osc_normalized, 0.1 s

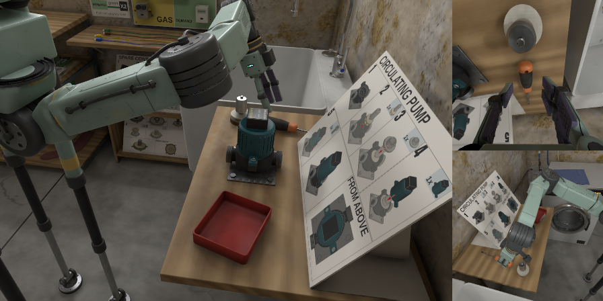R 584 433 79, 42 1 -91, -3 100 0, 54. Base. Camera 790 -364 511, -31 74 -60, 92 40 2

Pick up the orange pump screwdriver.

[0.025, -0.006, -0.075, 0.000, 0.000, 0.042, 0.17, 0.000, 0.000, 0.000]
